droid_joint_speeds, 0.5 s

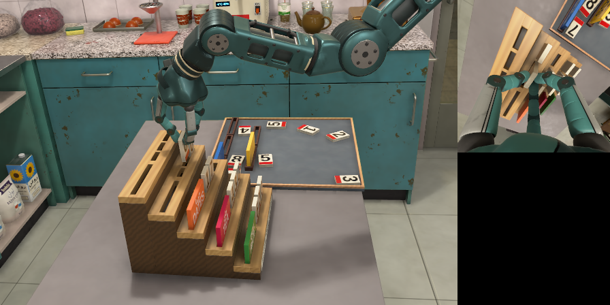R joints -28 40 69 -19 -68 -166, 620 224 199, 11 -12 -99, -97 -21 -8, 6, tips 0 -16 153, 8 4 150, -8 4 150. Torso joints 833. Base. Camera 179 1066 644, 34 -82 -46, -93 -35 -6

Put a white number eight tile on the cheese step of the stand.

[0.01, -0.01, -0.04, 0.03, 0.05, 0.02, 1.00, 0.000, 0.000, 0.000, 0.000, 0.000, 0.000, 0.000, 0.000, 0.000, 0.000, 0.000, 0.000, 0.000]
